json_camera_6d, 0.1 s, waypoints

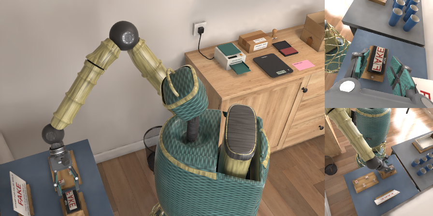R -386 326 1359, 22 96 16, -93 25 -27, 58. Camera 1324, 1 -72 -69
{"arm": {"position": [-0.386, 0.326, 1.359], "rotation": [0.294, 0.088, -0.952, -0.931, 0.250, -0.265], "gripper": 0.058}}

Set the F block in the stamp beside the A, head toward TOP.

{"arm": {"position": [-0.362, 0.287, 1.344], "rotation": [0.150, 0.114, -0.982, -0.983, 0.126, -0.136], "gripper": 0.112}}
